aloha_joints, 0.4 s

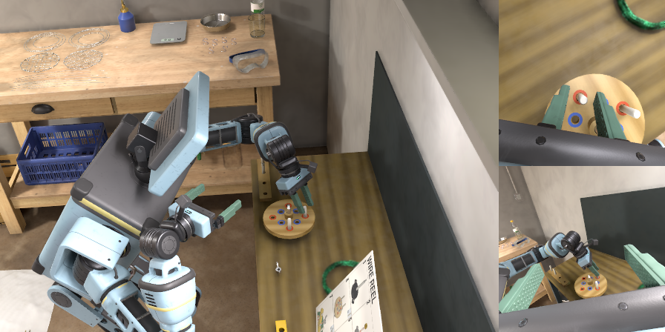R joints 95 30 -5 139 -94 76 20, 387 -100 388, 39 92 -7, 92 -38 4, 110. L joints 101 51 -54 117 -109 90 30, 548 219 92, 40 -20 -90, -46 -89 -1, 34. Torso joints 303. Camera 802 -1116 1375, -24 74 -63, 96 26 -6
[1.765, 0.888, -0.945, 2.039, -1.909, 1.565, 0.528, 0.31, 1.659, 0.518, -0.095, 2.420, -1.648, 1.325, 0.354, 1.00, 0.303]

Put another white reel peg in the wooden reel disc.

[1.740, 1.082, -0.841, 2.146, -1.739, 1.551, 0.400, 0.31, 1.659, 0.518, -0.095, 2.421, -1.648, 1.325, 0.355, 1.00, 0.303]
